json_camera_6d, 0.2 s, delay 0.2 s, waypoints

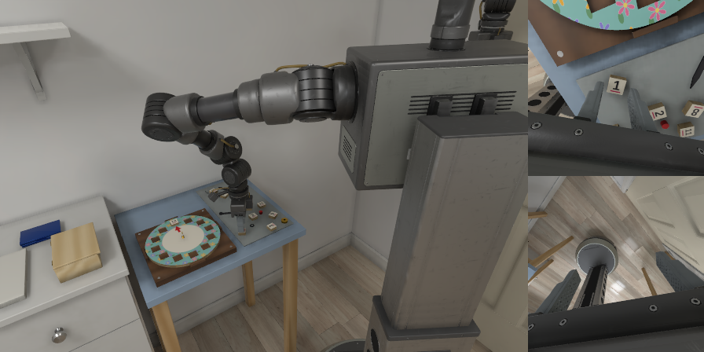R 712 -346 1068, 4 86 50, 100 -5 1, 110. L -78 169 1128, 4 86 50, 1 -50 86, 36. Camera 755, -4 -86 -50
{"right": {"position": [0.712, -0.346, 1.068], "rotation": [-0.030, -0.502, 0.864, 0.999, -0.050, 0.005], "gripper": 0.110}, "left": {"position": [-0.078, 0.169, 1.128], "rotation": [-0.999, 0.029, 0.028, 0.010, -0.504, 0.864], "gripper": 0.036}}

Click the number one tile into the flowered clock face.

{"right": {"position": [0.712, -0.346, 1.068], "rotation": [-0.029, -0.503, 0.864, 0.999, -0.050, 0.005], "gripper": 0.110}, "left": {"position": [-0.078, 0.174, 1.131], "rotation": [-0.999, 0.037, 0.023, 0.001, -0.503, 0.864], "gripper": 0.036}}
